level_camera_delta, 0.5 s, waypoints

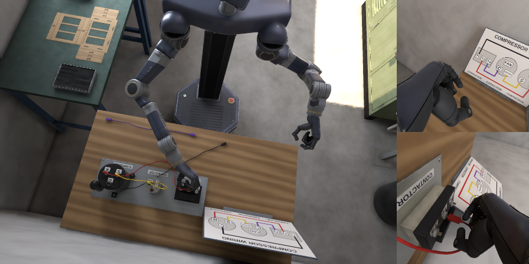R 11 1268 141, -10 44 -89, 99 0 -12, 7, tips 18 31 107, 18 63 108, 7 43 74, -10 40 66, -21 39 60. L 474 1096 324, -62 64 -45, -59 -1 80, 9, tips 17 -29 106, 18 -64 107, 7 -43 74, -10 -40 66, -21 -39 59. Base. Camera 1360, 5 95 32, 100 -5 0

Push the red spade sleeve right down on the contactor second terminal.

R500499500500501501493t500504500i501494500m500500500r500500500l500500500 L500500500500500500501t500500500i500500500m500500500r500500500l501500500 B500500500
